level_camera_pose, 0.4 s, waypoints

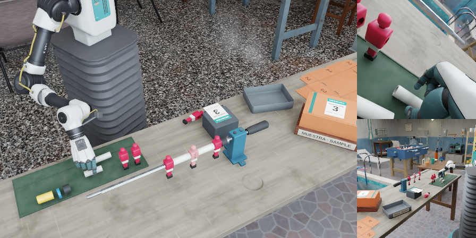R -355 1020 861, 0 100 0, 46 0 -89, 22, tips 15 22 124, 15 73 125, 7 44 67, -10 41 59, -22 41 53. Base. Camera 1060, -1 67 74, 100 2 0
R411755465500600500546500411022t500500500i500500500m500500500r500500500l500500500 B500500500

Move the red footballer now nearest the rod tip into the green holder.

R422731450500600501546500411025t500498500i500502500m499500507r500499507l501498506
